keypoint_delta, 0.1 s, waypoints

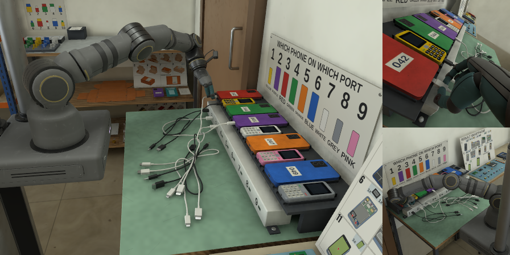R 83 434 1058, 31 95 1, 8 -2 -100, 3, tips 17 27 91, 17 47 92, 6 38 53. Base. Camera 502, 1 46 89, 100 -1 0

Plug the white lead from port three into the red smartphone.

R503500501501501495500501504t501511495i501491494m500499501 B500500500
